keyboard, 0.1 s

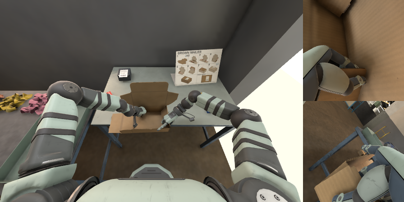R 94 625 277, -24 96 -15, -84 -29 -46, 62, tips 10 1 104, 21 114 89, 3 38 110, -8 40 100. L -82 669 383, -23 96 16, -83 -10 -55, 0, tips 14 -31 104, 16 -42 104, 3 -38 104, -9 -35 100. Base. Head 0 52. Camera 1465, 0 79 61, 100 0 0

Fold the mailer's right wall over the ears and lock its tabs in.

R> a1 r1 w6 e2 x3 index 1 1 -1
